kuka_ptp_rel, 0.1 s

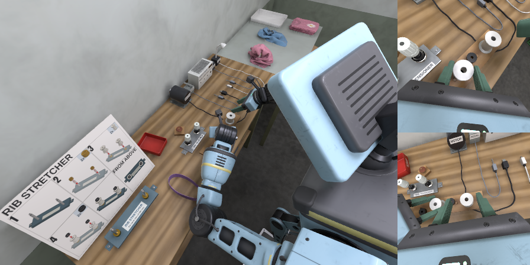R joints 90 56 -64 125 -134 78 57, 545 -229 134, 65 10 -75, 15 -99 0, 57. L joints 80 6 -64 90 -141 68 19, 555 -115 53, 42 -52 -75, -78 -63 0, 44. Torso joints 409. Base. Camera 263 410 827, 37 -47 -80, -78 -63 0

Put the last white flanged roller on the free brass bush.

R: PTP_REL {A1 -0.79, A2 0.07, A3 -0.26, A4 0.10, A5 -0.89, A6 -0.49, A7 0.28}
L: PTP_REL {A1 0.53, A2 -0.06, A3 0.30, A4 0.42, A5 0.40, A6 0.77, A7 0.17}
L: GRIP(38.5)
